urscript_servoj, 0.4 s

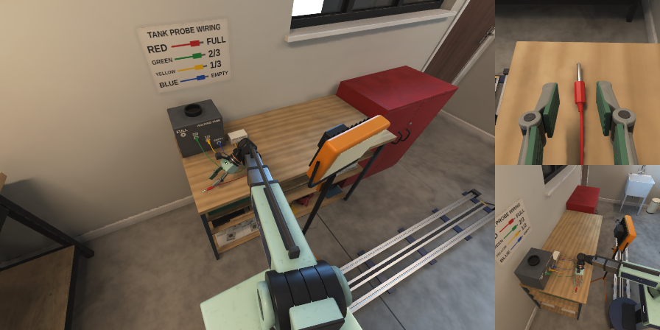R joints 13 78 78 83 51 -96 70, 629 42 860, -5 80 -59, 100 7 0, 36. Torso joints 635. Base. Camera 27 137 1623, 61 -28 -74, -41 -91 0
servoj([0.2334, 1.3602, 0.078, 0.083, 0.8849, -1.6784, 1.2195])
rq_move(160)
set_torso([0.635])
set_base([0.000, 0.000, 0.0000])

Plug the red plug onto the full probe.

servoj([0.2136, 1.3250, 0.081, 0.085, 0.8776, -1.6473, 1.2018])
